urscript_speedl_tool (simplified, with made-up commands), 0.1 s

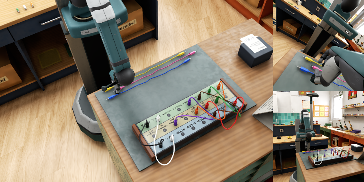R -181 1073 790, -12 99 -4, -27 1 96, 13, tips 17 27 106, 17 67 108, 6 43 75. Base. Camera 1147, -6 81 58, 100 7 0

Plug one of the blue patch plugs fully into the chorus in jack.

speedl(in_tool([-0.006, 0.007, 0.026, 0.00, 0.00, 0.00]), a=5)
rq_move(218)
set_thumb([0.000, 0.000, 0.000])
set_index([0.000, 0.000, 0.000])
set_middle([0.000, 0.000, 0.000])
set_base([0.000, 0.000, 0.00])
